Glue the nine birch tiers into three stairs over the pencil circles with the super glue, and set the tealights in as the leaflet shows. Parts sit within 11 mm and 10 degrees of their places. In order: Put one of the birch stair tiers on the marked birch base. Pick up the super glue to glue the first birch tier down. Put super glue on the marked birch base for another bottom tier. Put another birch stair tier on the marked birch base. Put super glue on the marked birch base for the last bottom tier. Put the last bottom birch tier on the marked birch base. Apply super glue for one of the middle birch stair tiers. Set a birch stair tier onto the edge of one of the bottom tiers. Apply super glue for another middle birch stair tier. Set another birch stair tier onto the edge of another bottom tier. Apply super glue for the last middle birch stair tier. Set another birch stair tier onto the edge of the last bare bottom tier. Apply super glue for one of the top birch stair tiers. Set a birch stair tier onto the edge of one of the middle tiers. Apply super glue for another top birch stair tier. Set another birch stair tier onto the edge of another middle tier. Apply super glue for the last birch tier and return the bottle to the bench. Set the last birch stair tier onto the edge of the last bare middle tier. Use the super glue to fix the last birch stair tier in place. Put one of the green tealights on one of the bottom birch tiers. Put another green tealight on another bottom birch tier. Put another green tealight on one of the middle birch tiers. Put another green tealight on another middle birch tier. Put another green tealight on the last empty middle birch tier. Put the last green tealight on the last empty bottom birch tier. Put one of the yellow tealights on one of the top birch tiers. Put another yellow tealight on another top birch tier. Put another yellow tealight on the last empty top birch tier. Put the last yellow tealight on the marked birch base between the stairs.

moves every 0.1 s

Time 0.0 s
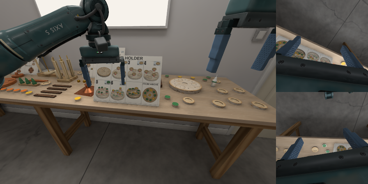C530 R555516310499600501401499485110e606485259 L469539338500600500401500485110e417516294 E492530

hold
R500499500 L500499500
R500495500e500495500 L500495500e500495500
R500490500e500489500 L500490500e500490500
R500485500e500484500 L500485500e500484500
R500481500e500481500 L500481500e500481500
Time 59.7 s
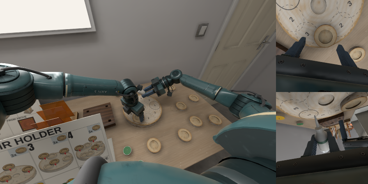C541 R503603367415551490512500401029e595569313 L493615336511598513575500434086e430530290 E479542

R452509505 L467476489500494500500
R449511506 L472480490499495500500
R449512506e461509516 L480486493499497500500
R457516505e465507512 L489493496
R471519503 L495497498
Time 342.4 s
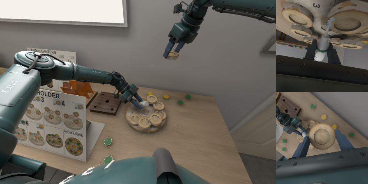C542 R536545370477593529578500562069e585503289 L504612347570563467543500590029e421538321 E512542

L492500503
L492499503
L495496502
L498493501
L500494499
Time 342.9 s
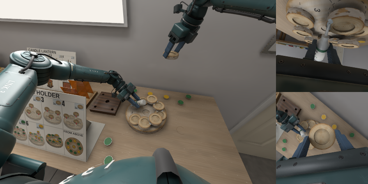C542 R536545370477593529578500562069e585503289 L501611348570563467543500590029e419537320 E512542

hold
hold
hold
L498483502
L497465504501501499500
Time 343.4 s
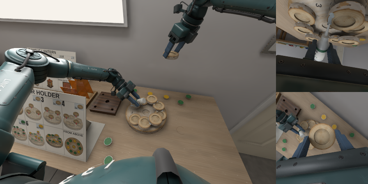C542 R536545370477593529578500562069e585503289 L501605349570563467543500590029e418535319 E512542

L501452509504504496500
L509452514507507493500
L522464524512510489500
L533480529517512486500
L540495527520512485500
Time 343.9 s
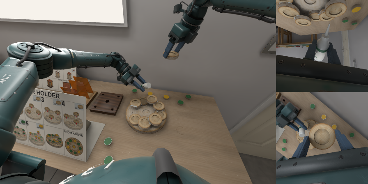C542 R536545370477593529578500562069e585503289 L510588360575557467555474579029e423531321 E512542

L542503521522509486500
L541506512525506489500
L539506504527502491500e508502500
L537505498528500493500
L535504494528498494500
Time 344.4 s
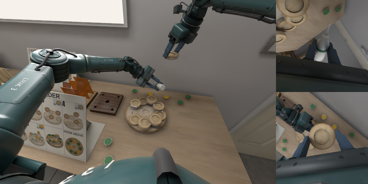C542 R536545370477593529578500562069e585503289 L531591364582556488553433553029e433537323 E512542

L534504491529497495500
L533503488529496496500
L532502486529496497500
L532501485528495498500
L531501484527494498500
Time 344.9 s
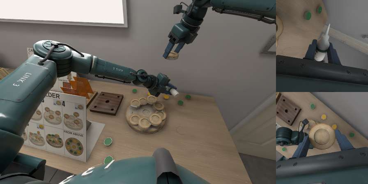C542 R536545370477593529578500562069e586503289 L549592358585549521547413516029e438531324 E512542

R499502499500499500500 L530500482528494498500
R493510496499492498500 L529499483528493498500e556472491
R485521492498484496500 L528499483528492499500e552488490
R475533489498476495500 L527499483528492500500e547505491
R470540486497470495500 L527498482528492500500e540519493
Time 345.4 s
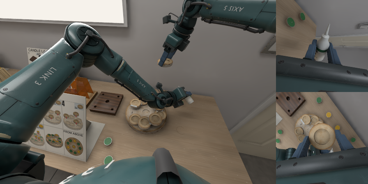C542 R528555366476595520559498581069e584506292 L564591348581529551546415476029e464521320 E512542

R468544484497466495500 L528499481528491500500e539529492
R468544483497466496500 L527498481527491501500e537534490
R468544483497466498500 L527498480527491502500e534540488
R468543484497466500500 L526498481527490503500e533544484
R468544484497466501500 L525500482526489505500e531544480
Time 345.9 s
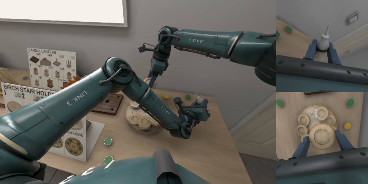C542 R511578357474597499501501600069e574519299 L579590338569502572557437447029e483539315 E512542

R468544484497466502500 L524501483525489507500e530540476
R467543484498466504500 L521503486523489510500e522541476
R467543483498466505500 L516506489519489514500e510547479
R470543485498468506500 L504510501511489520500e496536490
R471544485498470506500 L493515511503490525500e490523499
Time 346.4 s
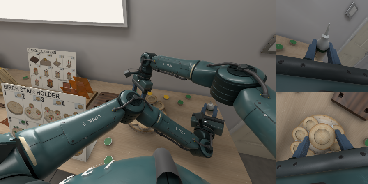C542 R495601349473594479444502583069e559537303 L586594335554495584580473446029e492561304 E512542

R479539489499478505500 L484522520496492526500e483514507
R487531494500487504500 L478530523493493525500e481514508
R495518498500494502500 L475539523493495521500e483514506
R499506499 L476544521495496515500
L481538516497498508500
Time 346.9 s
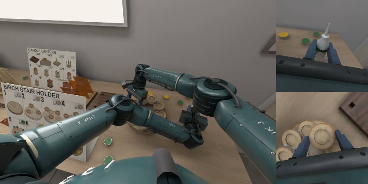C542 R490612346473593474430500571069e549547302 L574612346542521588590499457029e484568307 E512542

L487529510
L493516505
hold
hold
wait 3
L500502500
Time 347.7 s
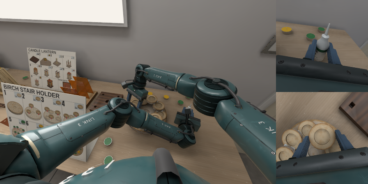C542 R490612346473593474430500571069e550547302 L571618348542523588590500457029e482572306 E512542

L500504500500500501500
L500505500
L500505500
L500506500499500500500
L500506499
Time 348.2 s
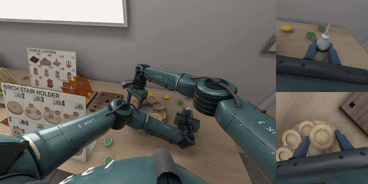C542 R490612346473593474430500571069e550547302 L571620348542523588590500457029e482573305 E512542

L500504500
L500503500
L500503500
L500504500
L500504500
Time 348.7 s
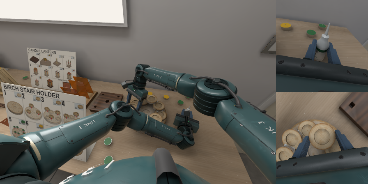C542 R490612346473593474430500571069e550547302 L571622348542524588590500457029e482574304 E512542

L500504499
L500503499
L500500500
hold
hold
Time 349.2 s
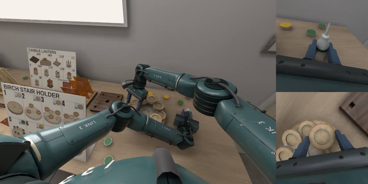C542 R490612346473593474430500571069e550547302 L571623348542524588590500457029e482574304 E512542

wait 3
R500501500
R499503501
R498504501
R498505500
R499506500
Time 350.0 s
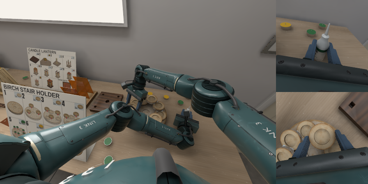C542 R490614346473593474430500571069e548548302 L571623348542524588590500457029e483574304 E512542

R500505500
hold
hold
R500500500
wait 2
R500501500
R499502500
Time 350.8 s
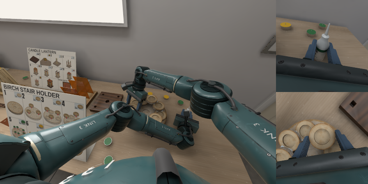C542 R490615346473593474430500571069e548549301 L571623348542524588590500457029e482574304 E512542

hold
hold
hold
hold
R501501500
hold
hold
R500500500
hold
hold
hold
R500501500
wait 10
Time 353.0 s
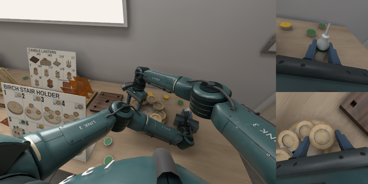C542 R490616346473593474430500571069e548549301 L571623348542524588590500457029e482574304 E512542

hold
hold
hold
hold
R500500500
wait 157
R500499500
hold
R500498500
hold
hold
hold
hold
hold
hold
hold
hold
hold
hold
hold
R500500500
hold
hold
hold
R500500500500500500517 L500500499500500500527
hold
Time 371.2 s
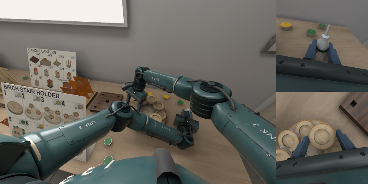C542 R490616346473593474430500571079e548549301 L571623348542524588590500457034e482574304 E512542

hold
hold
hold
hold
R504496501500502499500 L499496497
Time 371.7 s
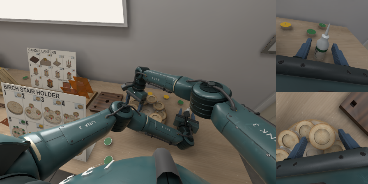C542 R490616346473593474430500572086e548549301 L571623347542524588590500457056e482574304 E512542

R512486504500506498500 L495486489
R524481508499512495500 L492474483
R539487512499520492500 L494463481
R549495514499526490476 L496459480499498500500
R554499516499529490500 L494462477498495500500
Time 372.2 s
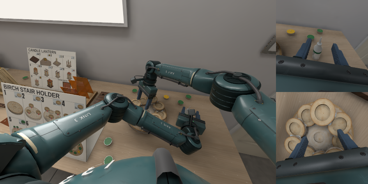C542 R507610352478596481457508590076e560543303 L568607338541525588591499458056e479569310 E512542

R554501516500529491500 L488470472495494500500
R552501516500528492500 L478481468492498499500
R554500516500528492500 L471488465492501497500e482498510
R553500516501528492500 L471491464500503495500
R554500516502529492500 L475495465507503497500
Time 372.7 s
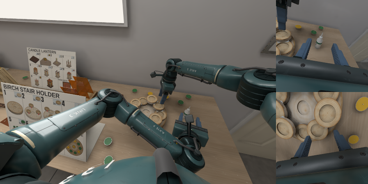C542 R535610361484598492509510599062e576539301 L557598320542529586591492459056e473567313 E512542

R552501515502529494500 L481504473509502502500
R553501516502529495500 L487509482507501505500
R553501516503529495500 L494507492
R552504516503528495500
R549513515503527496500e507506496
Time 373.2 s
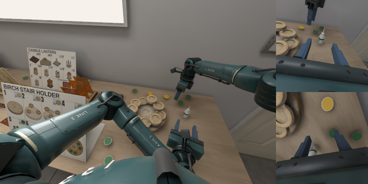C542 R563611370491600502559503581062e585538298 L552600314542524588590499457056e474569312 E512542

R539522512503522497500e501511499 L500501500500500501500
R523527506502513498500
R509523502
R501513501501501500500 L500499500
hold
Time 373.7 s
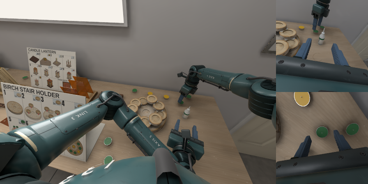C542 R571621372494600506572500570062e585544298 L552600314542524588590500457056e474569312 E512542

hold
hold
R500509500
R500519500
R499522500
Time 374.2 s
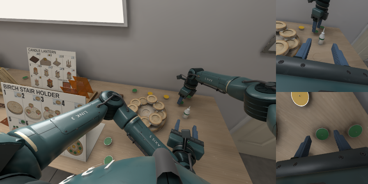C542 R571626372494600506571500570062e583547298 L553600314542524588590500457056e474568312 E512542

R500517500
R500510500
hold
hold
R500499500500500500463
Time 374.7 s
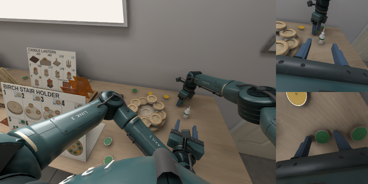C542 R571630372494600506571500570062e581550298 L553600314542524588590500457056e474568312 E512542

hold
hold
hold
hold
hold
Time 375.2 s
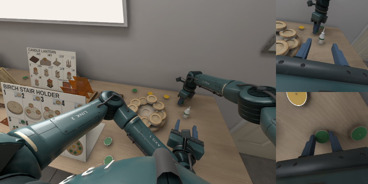C542 R571629372494600506571500570036e581550298 L553600314542524588590500457056e474568312 E512542

hold
hold
L500486500
L500470500
L500456500
L500449500
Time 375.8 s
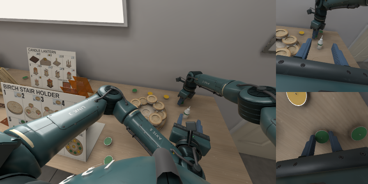C542 R571629372494600506571500570036e581550298 L552587314542524588590500457056e474564314 E512542

L500446500
L499446500
L496447503
L490450507
L478461516
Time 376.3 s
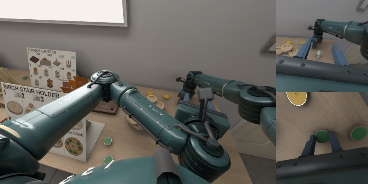C542 R571629372494600506571500570036e581550298 L549559316542524588590500457056e473551318 E512542

R500498500 L467473523
R498484500 L458486529
R494468498 L455495531
R482462491 L455499531
R468467483 L456500531
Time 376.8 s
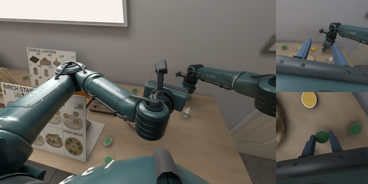C542 R566617370494600507571500570036e587541297 L527554330542524588590500457056e446547324 E512542

R457477478 L455500532
R452487476 L455500531
R450493475 L455500531
R449494475 L456500531
R449493475e485485505 L455500531
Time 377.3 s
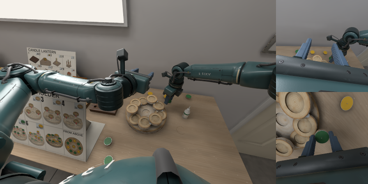C542 R541611357494600506571500570036e587530297 L503554346542524588590500457056e410545316 E512542

R450493476e481485506 L455500531
R451494476 L455500531
R450494475 L456500532
R449493475 L455501532500500499500
R449493475 L457502530
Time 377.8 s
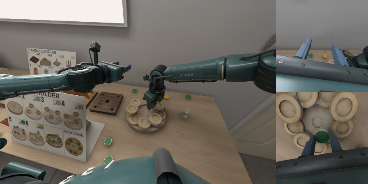C542 R515608343494600506571500570036e576524300 L479555362542524588590500457056e386542296 E512542

R450495475 L464505525
R452498476 L474507518
R462506482 L486506509
R474512488 L495503503
R488510494
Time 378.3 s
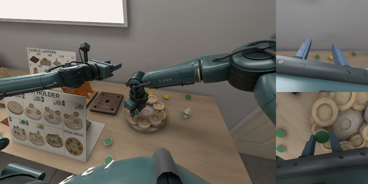C542 R495610333494600506571500570036e561524302 L470557369542524588590500457056e380542288 E512542

hold
hold
hold
R499509501
R498518501
R499522500
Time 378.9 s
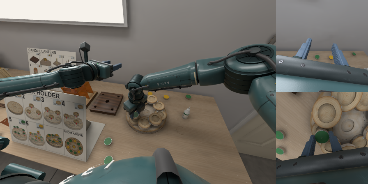C542 R495614333494600505571501570036e559527302 L470557369542524588590500457056e380542288 E512542

R500518501
R500514501e494506501
R500510500
hold
R500501500
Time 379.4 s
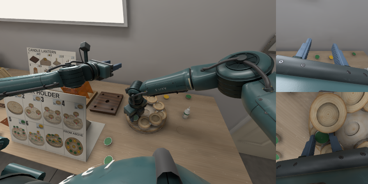C542 R495620334494600506571500570036e558530303 L470557369542524588590500457056e380542288 E512542

hold
hold
R500501500500500500515
R500501500500500500513
hold
hold
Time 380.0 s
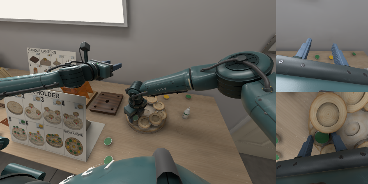C542 R495621334494600506571500570049e558530303 L470557369542524588590500457056e380542288 E512542

R501492496 L501495496503501499500
R504480490501499500500 L503486488510504496500
R508472480 L506477485515508492500
R513472468500499500500 L510469488516512487500
R514477464499499500500 L515467499511516483500
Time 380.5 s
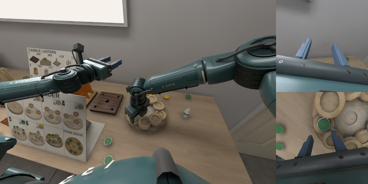C542 R498611326494600507571500571049e564521301 L473548364552503585585499448056e377543283 E512542

R512484471499499500500 L517470513502519482500
R508490481 L517473525495520482506
L516477532490519483500
L516480535487519484500
L516481535486519485500
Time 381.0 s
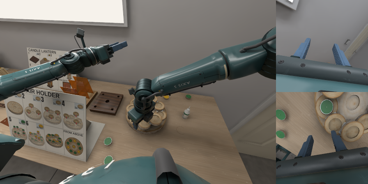C542 R501606317494600506570500572049e569515299 L481535377576489564558470425062e383549292 E512542

R500500500 L517484532484519488500e527501531
L519485528481518493500e528488531
L521489518480516500500e523470526
L521496505480512509500e516457518
L517504493482507518500
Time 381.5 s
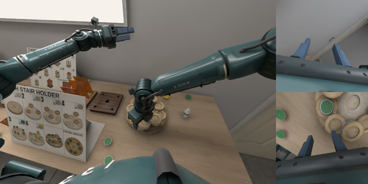C542 R501607317494600506570500572049e568515299 L491529388591500541533441427062e396540306 E512542

L513511484485503523500
L509517482487500525500
L506521484488498525500
L504526487488496525500
L502531490488494525500
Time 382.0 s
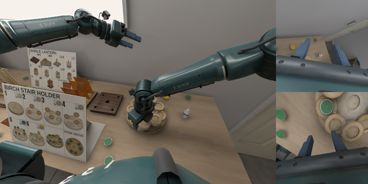C542 R501607317494600506570500572049e568515299 L496539380581547535558443442062e400516306 E512542

L500535493488491526500
L498538497490489525500
L496542500491488524500
L493546503493487523500e534489509
L493549507495486522500e532504515
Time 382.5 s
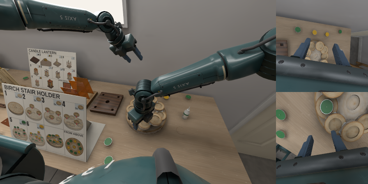C542 R501607317494600506570500572049e568515299 L494559379545582536588467465062e416501309 E512542

L494554510496486521500e531517520
L495554514497488517500e532521521
L496556516498490514500e530527519
L497554518500492510500e527530517
L498554519500494508500e526533515
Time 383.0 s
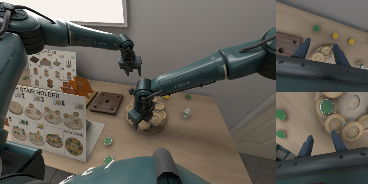C542 R501606317494600506570500572049e568515299 L492587387512592537599493486062e431513319 E512542

L498553521500496506500e523539513
L499553522500497504500e521545511
L499552523e521545508
L500549523501499500500
L501541519
